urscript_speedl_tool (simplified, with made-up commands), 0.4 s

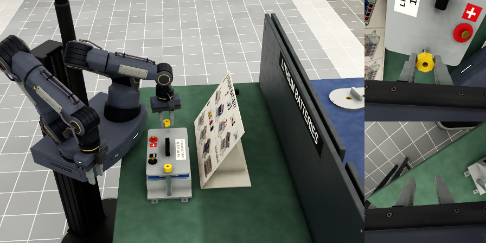R -308 976 1027, 0 100 0, 44 0 90, 33. L -94 1049 1403, 0 100 0, -98 0 -22, 28. Base. Camera 2071, -2 60 80, 100 3 0

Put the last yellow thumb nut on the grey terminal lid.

right: speedl(in_tool([0.000, 0.000, 0.000, 0.00, 0.00, 0.00]), a=5)
right: rq_move(178)
left: speedl(in_tool([0.004, -0.001, 0.040, 0.00, 0.00, 0.00]), a=5)
left: rq_move(254)
set_base([0.000, 0.000, 0.000])
